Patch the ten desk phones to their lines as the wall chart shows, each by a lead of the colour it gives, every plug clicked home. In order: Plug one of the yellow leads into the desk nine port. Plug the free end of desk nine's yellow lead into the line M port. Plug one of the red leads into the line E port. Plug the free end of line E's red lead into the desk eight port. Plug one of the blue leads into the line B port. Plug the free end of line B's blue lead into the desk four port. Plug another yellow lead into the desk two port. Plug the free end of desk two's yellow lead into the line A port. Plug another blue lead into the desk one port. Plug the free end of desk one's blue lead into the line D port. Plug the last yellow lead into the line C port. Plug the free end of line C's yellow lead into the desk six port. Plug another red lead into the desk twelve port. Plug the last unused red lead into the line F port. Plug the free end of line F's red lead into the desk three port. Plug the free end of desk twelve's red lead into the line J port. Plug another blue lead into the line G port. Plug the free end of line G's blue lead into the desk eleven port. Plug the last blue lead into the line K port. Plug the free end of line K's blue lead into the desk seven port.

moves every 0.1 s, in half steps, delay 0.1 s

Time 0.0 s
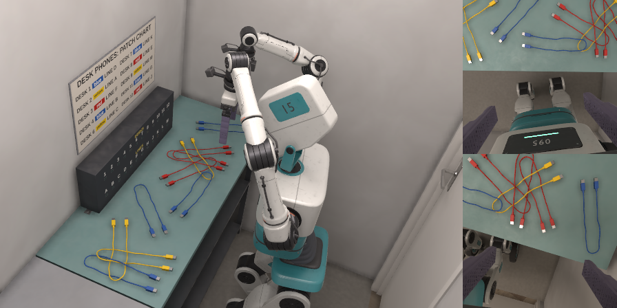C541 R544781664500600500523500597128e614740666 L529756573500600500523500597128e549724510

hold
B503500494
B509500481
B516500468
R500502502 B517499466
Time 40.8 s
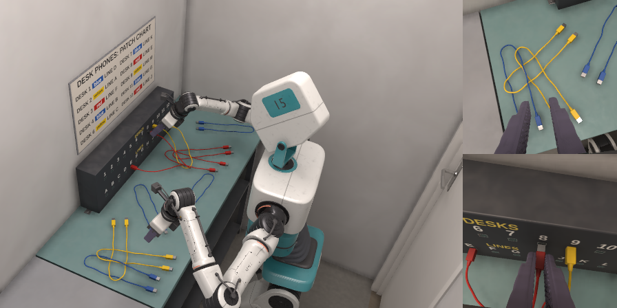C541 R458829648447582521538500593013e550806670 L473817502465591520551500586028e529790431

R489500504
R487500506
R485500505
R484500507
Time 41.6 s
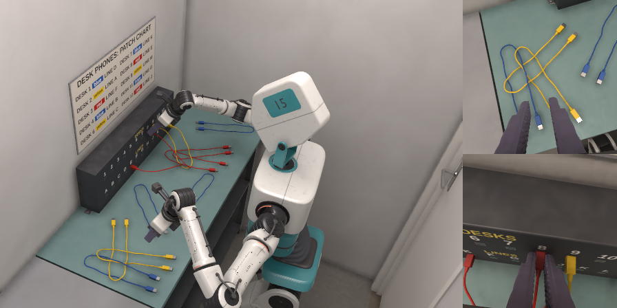C541 R455829649449583521538500593013e548805668 L473816502465591520551501586028e529790431

hold
hold
R491502504501500504510
R500502502501500504515
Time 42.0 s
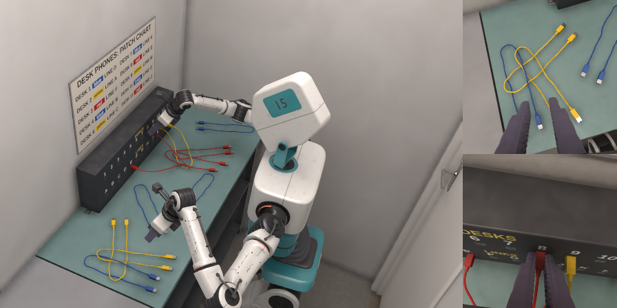C541 R455829649449584521537500593013e548805668 L473816502464591520551501586028e530790431

R500502500
hold
R500500500500500502500
R504496499
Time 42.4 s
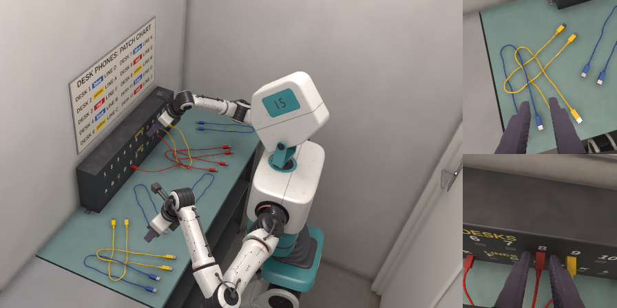C541 R455829649448583521537500593028e549806669 L473817502465591520551500586028e529790431

R513480496e505486507
R521462486500496500500
R526458458502478502500
R527470432502460502500
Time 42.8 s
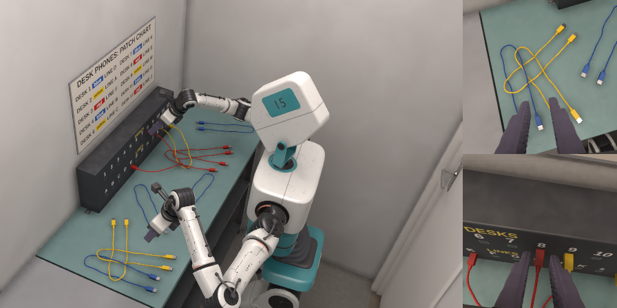C541 R458823646446582519534501594028e550803670 L473816502465591520551500586028e530790431

R520496412500444502500
R515520399500434502500
R513532395499430504500
R514534393497428504500
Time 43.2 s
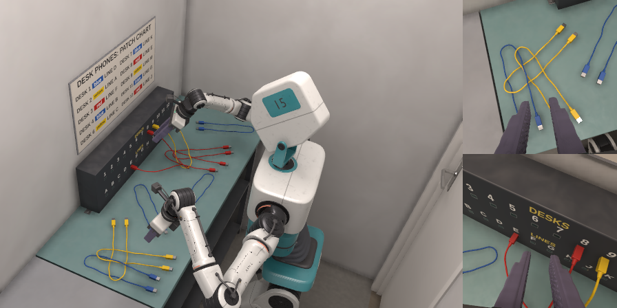C541 R462824626441581495491500600028e552808671 L473817502465591520551500586028e530790431

R516536393497428504500
R518538393497430506500
R519538396497430506500
R521536398497428504500
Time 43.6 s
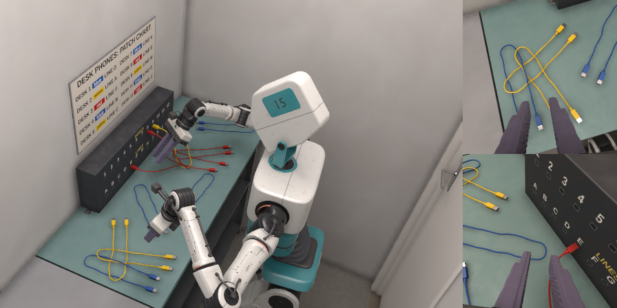C541 R466832603450578463441500580028e551815668 L473817502465591520551500586028e530790431

R523536398496428501500
R525538399496430501500
R527536399495430503500
R526536401495428503500
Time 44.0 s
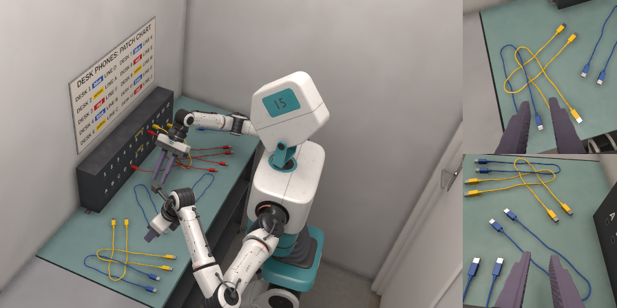C541 R471840580476577440407501538028e543819657 L473817502465591520551501586028e529790431

R526538403496428501500
R527536407496432501500
R523530421496440501500
R518526436498450502500
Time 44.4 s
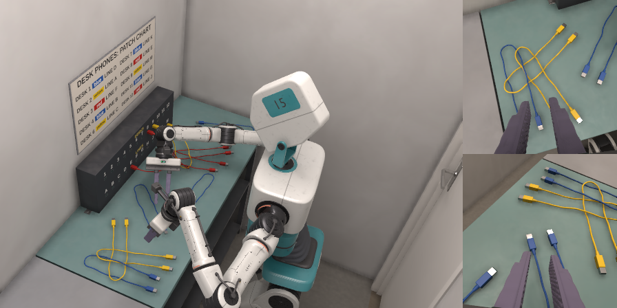C541 R477848559511574433401501485028e532818636 L473817502465591520551501586028e529790431

R515520454498464502500
R510514469498476502500
R505508487500488502500
hold
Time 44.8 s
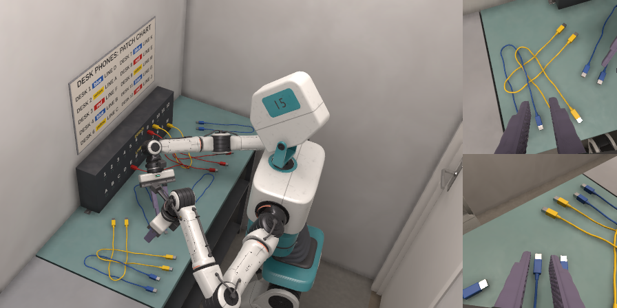C541 R480852550527572437408500461028e528815624 L473817502465591520551501586028e530790431

hold
hold
hold
R501518496500498500500
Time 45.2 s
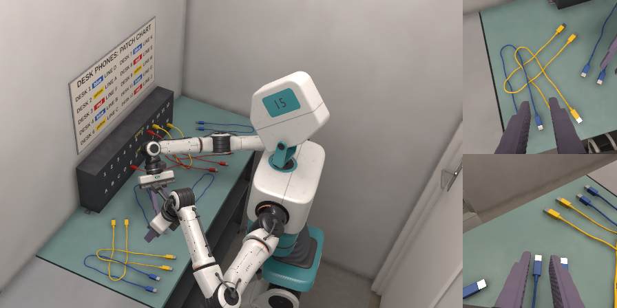C541 R480852550527573437408500460028e529815624 L473817502465591520551500586028e530790431

R503536492
R503544492500496500500
R503540494
R500530498
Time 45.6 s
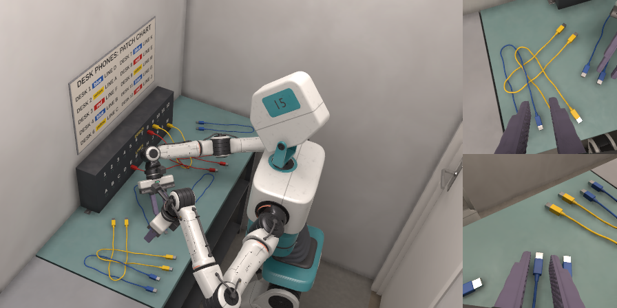C541 R480859549529573438409500458028e529818622 L473817502465591520551500586028e530790431

R500522500
hold
hold
R500500500500500500472
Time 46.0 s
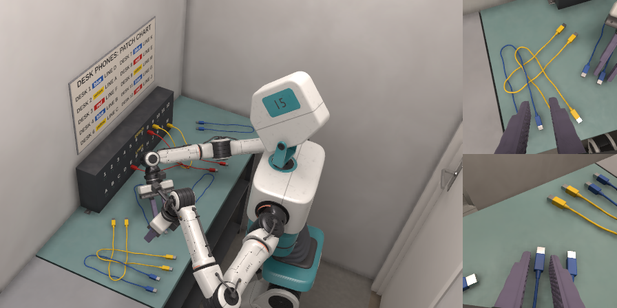C541 R480863549528573438409500458028e530820621 L473817502465591520551500586028e530790431

hold
hold
hold
hold
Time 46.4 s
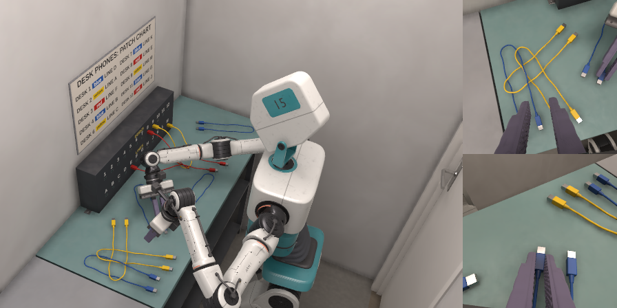C541 R480863549528573438409500458013e530820621 L473817502465591520551500586028e530790431

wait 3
R490496521
R480488541500502500500
R473462548500508500500e495470528
R470440543502518500500
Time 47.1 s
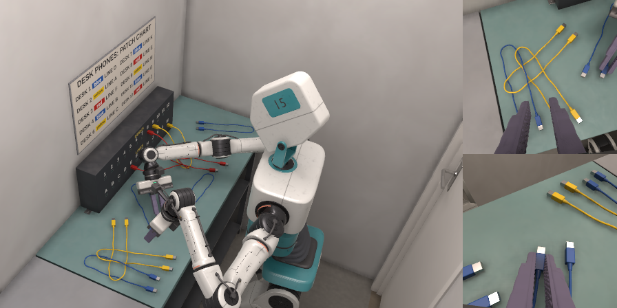C541 R477859556527573437408500461013e529816624 L473817502465591520551500586028e530790431

R464452530502540500500
R460478517500560500500
R461494515498570500500
R459496515498570500500
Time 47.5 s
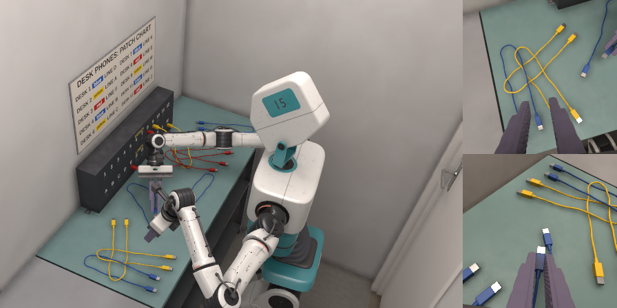C541 R468852561499574433400500500013e534820639 L473817502465591520551500586028e530790431

R458496517500570498500
R460498517500570498500
R460496519500570500500e518504532
R461498521500570500500e509496520
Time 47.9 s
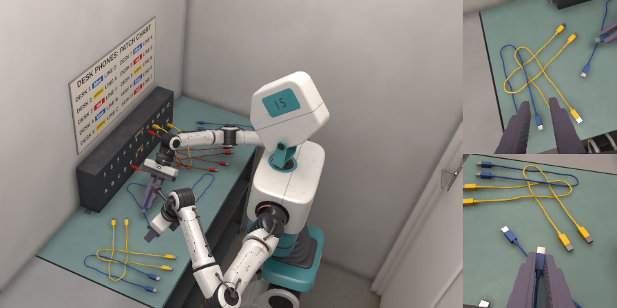C541 R459852565465574442414500551013e539823648 L473816502465591520551500586028e530790431

R461496523500570500500e499496504
R463496526500570498500
R465496526500572498500
R467496526500572500500
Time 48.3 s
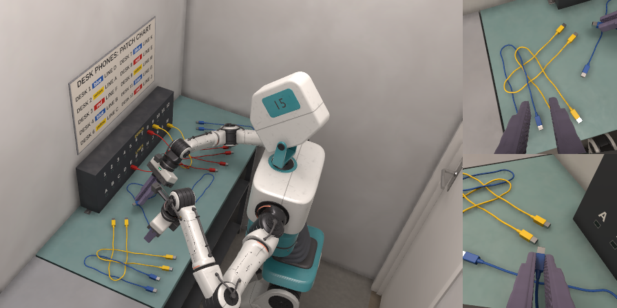C541 R451851570441574468452500588013e538823646 L473816502465591520551500586028e529790431

R466496528500572500500
R468498529500570498500
R473498527500570498500
R472496529500570500500
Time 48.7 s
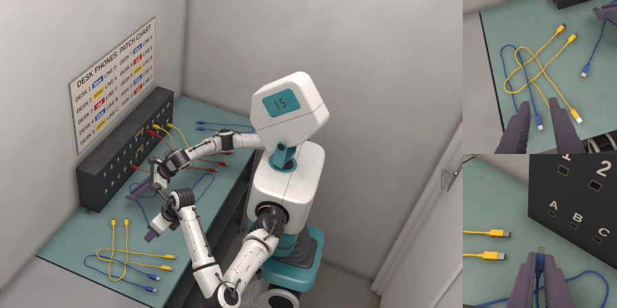C541 R444850576434575502504500600013e532821633 L473817502465591520551501586028e529790431

R462498530500558500500
R454502530500542500500
R457504525500524500500
R466504516
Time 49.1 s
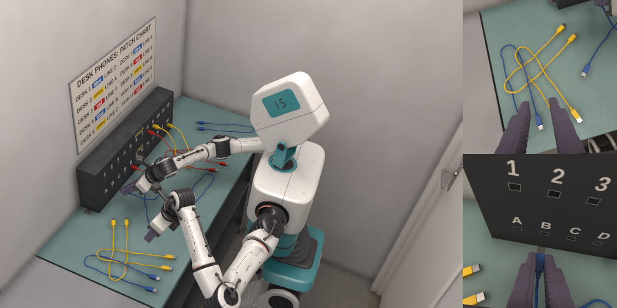C541 R435850582439575524537500593013e528816618 L473817502465591520551501586028e529790431

R480502509
hold
hold
hold
R498502500
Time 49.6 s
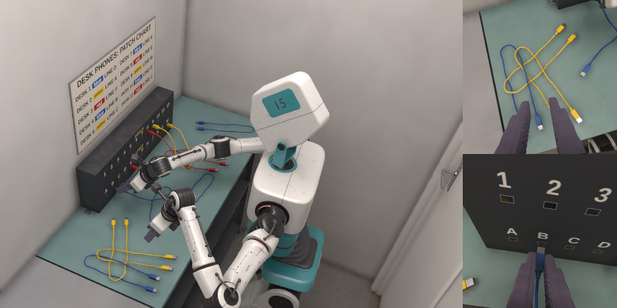C541 R433851583438575524537500593013e528815618 L473817502465591520551501586028e529790431

R496500501
R493500503
R491500502
R489500504
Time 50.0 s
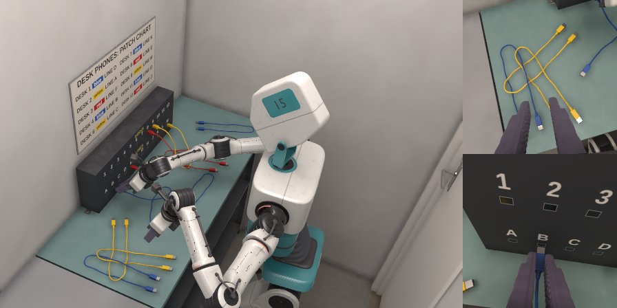C541 R432851584439575524537500593013e528815617 L473817502465591520551500586028e529790431

R489498504
R489500504
R487500506
R487500506
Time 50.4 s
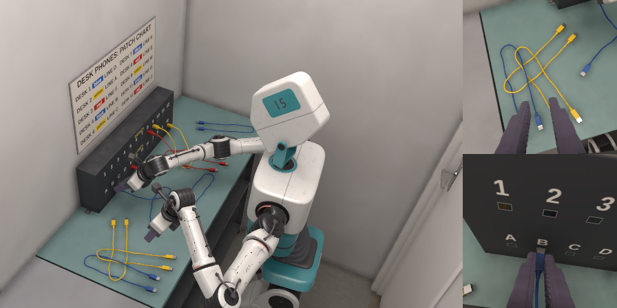C541 R430851585439575524537500593013e527814616 L473816502465591520551501586028e529790431

R487500506
R482500507
R480500509
R476502510501500504500
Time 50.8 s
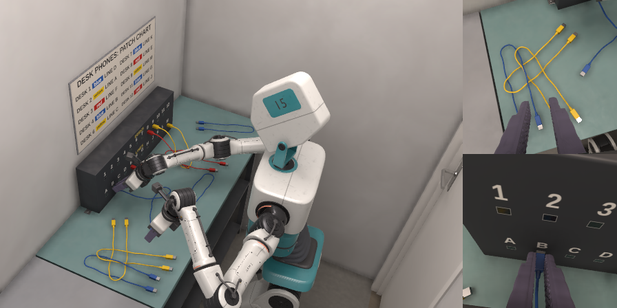C541 R429851585440576524537500593013e527813615 L473816502465591520551501586028e530790431

R480500509
R480500509
hold
hold
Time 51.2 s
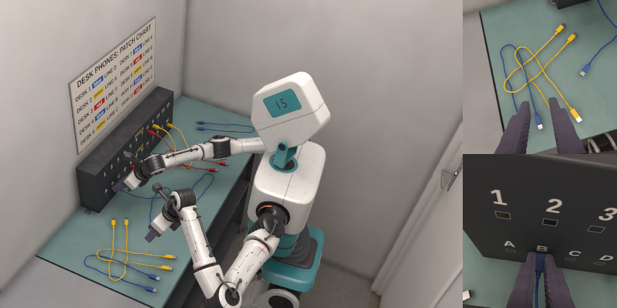C541 R428851585440577524537500593013e527812613 L473816502464591520551501586028e529790431

R491500504501500506510
R500500502501500506515e501504516
R502500500
hold
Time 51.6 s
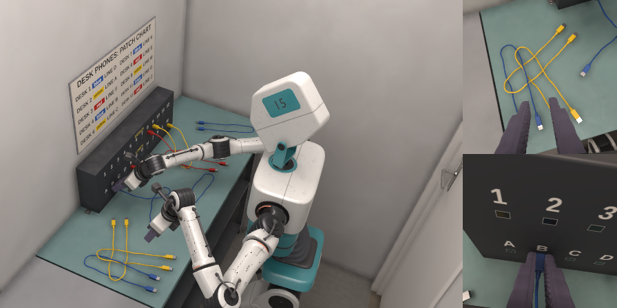C541 R428851585439576525538500593013e527812615 L473817502465591520551500586028e529790431

hold
R502498498
R511482494500498500500
R525466488500496500500
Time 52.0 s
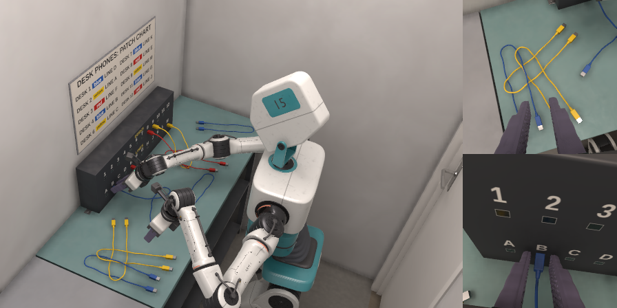C541 R429850585439575525537500593028e527812616 L473817502465591520551500586028e530790431

R537460474500480498500
R543468463500462498500
R541488457499446496500
R537506454499436496500
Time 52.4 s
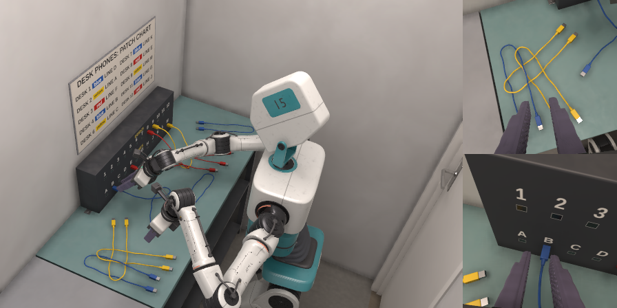C541 R437842579435575511517500598028e529815626 L473817502465591520551500586028e530790431

R535514452501432496500e516518556
R537514452501430494500
R539514452501430494500
R539514452501432496500
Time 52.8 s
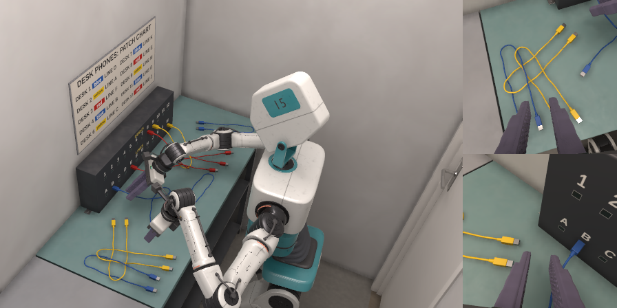C541 R444845570439577483473499596028e531817635 L473817502465591520551500586028e530790431

R541512455501432496500
R543512457501432496500
R543512457503432496500
R545514457503430496500
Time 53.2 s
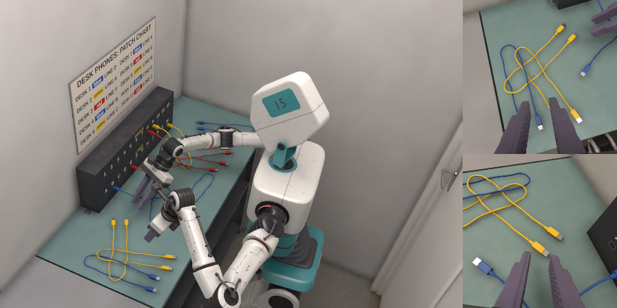C541 R454848558460579454424500565028e533819637 L473816502465591520551500586028e529790431

R544512459502430498500
R543512463504434501500
R538510468504442501500
R533510474502450500500
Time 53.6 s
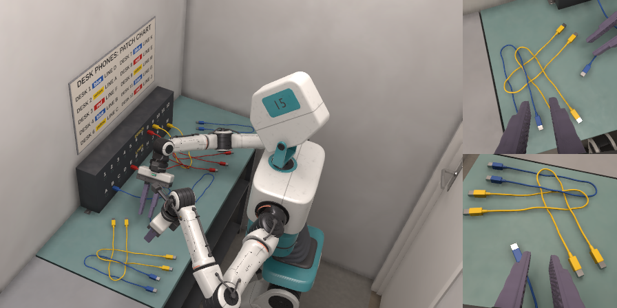C541 R464851550488581443402500520028e530817629 L473817502465591520551501586028e529790431

R526508482502464500500
R516504489502476500500
R507502495502488500500
hold
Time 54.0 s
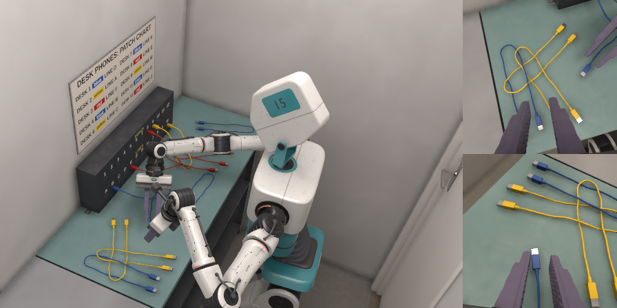C541 R469852546503582442400500495028e528815624 L473817502465591520551501586028e529790431

hold
R503518494500504500504
R504536491500506500500
R503544492500506500500
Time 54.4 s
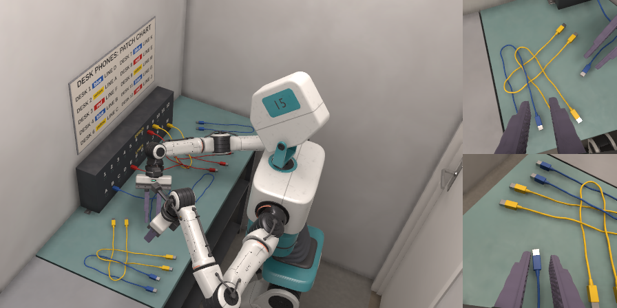C541 R469853546502582443400500496028e529816624 L473816502465591520551500586028e529790431

R503540496
R500532498500502500500
R500522500
R500510500
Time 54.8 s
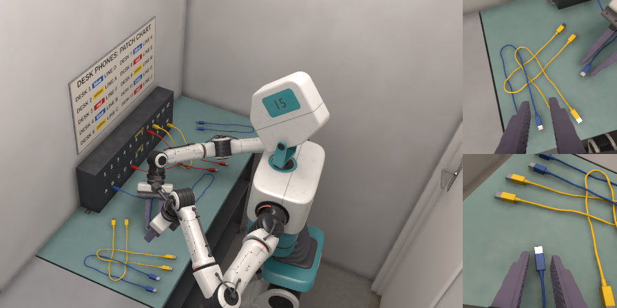C541 R470863544501582443400500499032e530821624 L473817502465591520551500586028e529790431

hold
hold
R500500500500500500468
hold
hold
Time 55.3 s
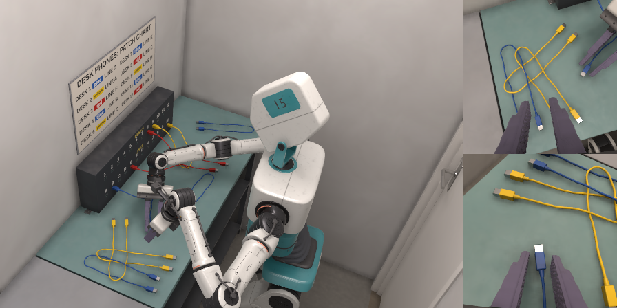C541 R470863544501582443400500499029e530822624 L473817502465591520551500586028e529790431

hold
hold
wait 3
R500476500
R497452504500506500500e494474513
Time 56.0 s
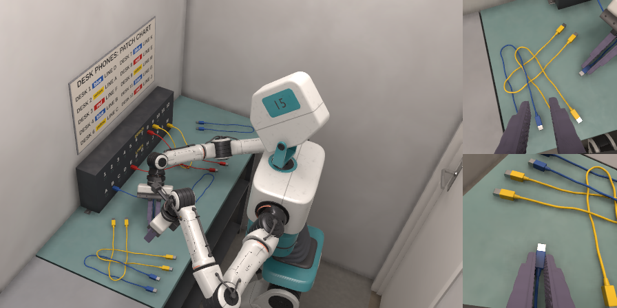C541 R470863544501582443400500499013e530821624 L473817502465591520551500586028e529790431

R490442521500524500500
R482444541500544500500
R473452556500558500500
R472462562500566500500
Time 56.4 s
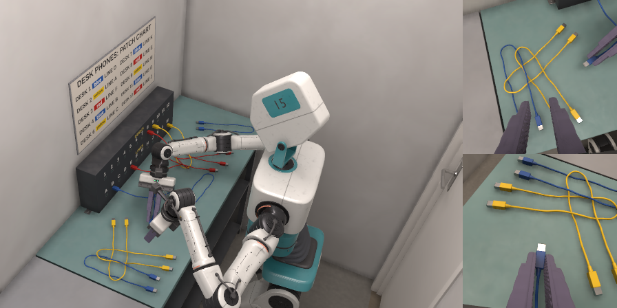C541 R467852549490582444401500517013e531818632 L473817502465591520551500586028e530790431

R472468566498568500500
R471468568498570498500
R471468570500570498500
R473468570502570498500
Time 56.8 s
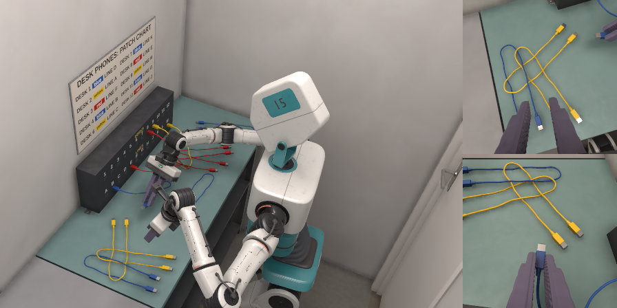C541 R460843565461582458427500569013e535816645 L473817502465591520551500586028e530790431

R475470571500570500500
R476470573500572500500
R478470573500572500500
R480468574500570500500
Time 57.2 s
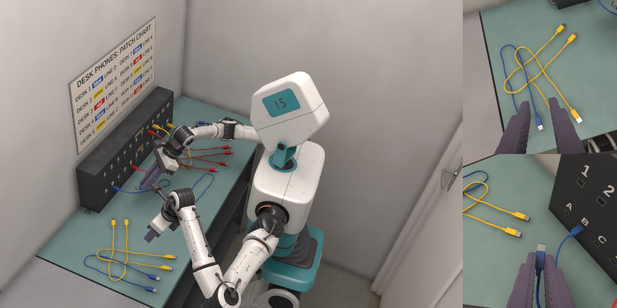C541 R455836581445582484473500596013e534812645 L473817502465591520551500586028e530790431

R480468574500570498500
R479468571502568498500
R470478564502556500500
R462488554502540500500e488472475
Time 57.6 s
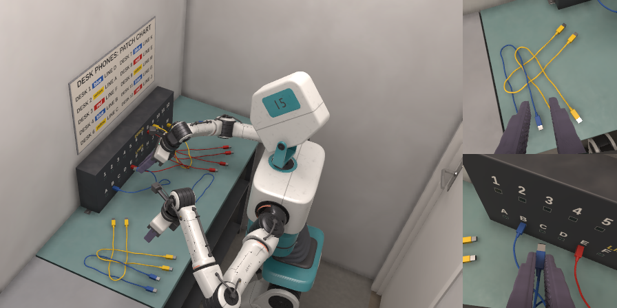C541 R451830596444582511519500598013e531806641 L473817502465591520551501586028e529790431

R461496537500522500500e493476484
R466498520
R480502509
hold
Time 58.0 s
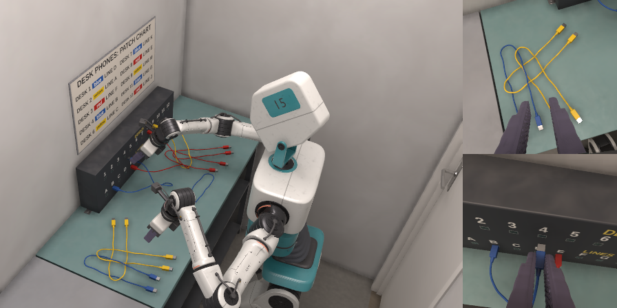C541 R442829605448582522538500593013e529801637 L473817502465591520551501586028e529790431

hold
hold
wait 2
R498498500
R496498501
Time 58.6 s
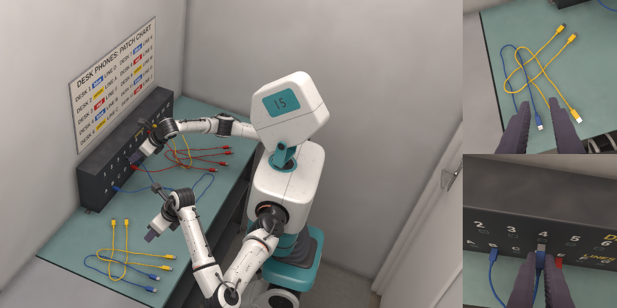C541 R442829605447582522537500593013e529802637 L473817502465591520551500586028e530790431

R494500501
R491500502
R489500504
R489500504
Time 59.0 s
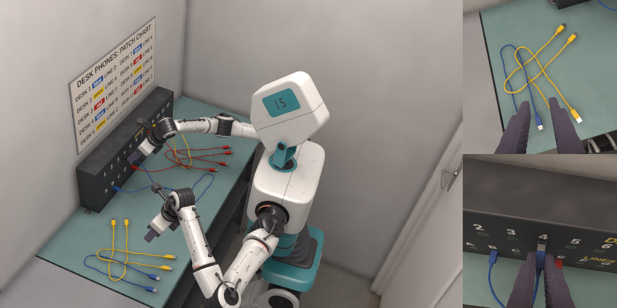C541 R441829605447582522537500593013e529801636 L473817502465591520551500586028e530790431

R489500504
R487500506
R484500507
R485500505
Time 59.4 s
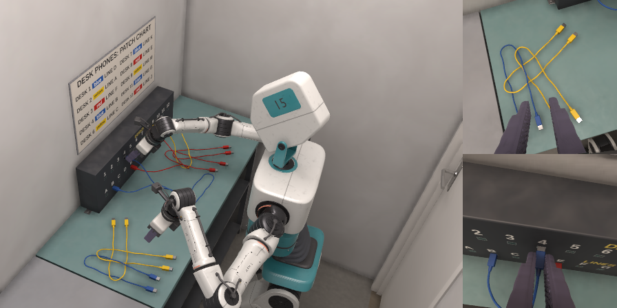C541 R439828606448583521537499593013e528800635 L473816502465591520551501586028e530790431

R480500507
R478502508501500504500
R478502510
R478500510
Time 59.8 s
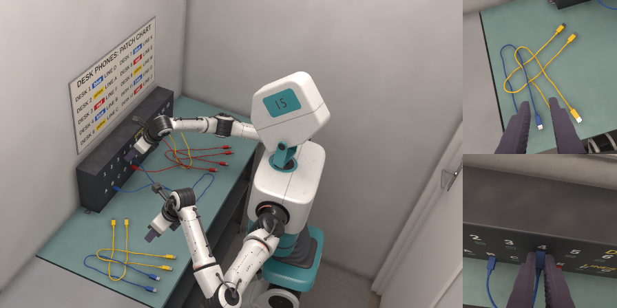C541 R438828606449583522538499593013e528799634 L473816502465591520551501586028e530790431

hold
hold
R489502504501500508510
R500502502501500508515
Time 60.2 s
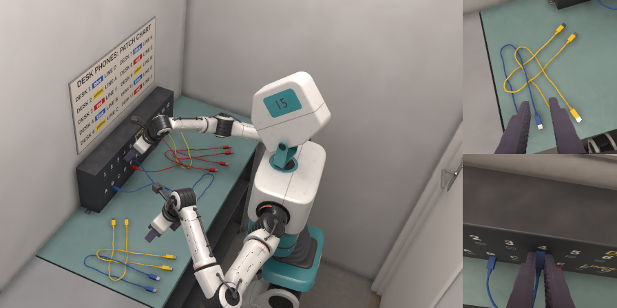C541 R438828606449584521538499593013e528799634 L473816502464591520551501586028e530790431

R500500500
R500500500502500502500
hold
R502498498 L498502502
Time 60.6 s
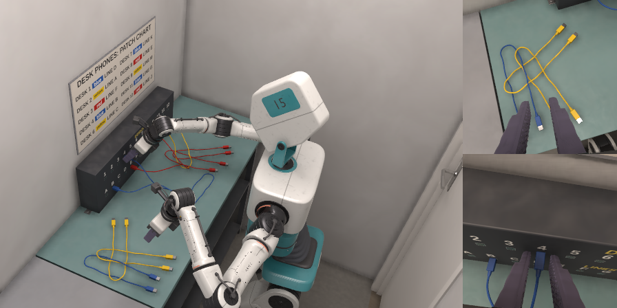C541 R438828606447582522538500593028e528800635 L473816502465591520551500586028e529790431

R513480496 L491512517502508500500
R527460497 L479524535504516503500
R551452509500498498500 L468538553503526505500
R572456530499496496500 L459548570505534507500
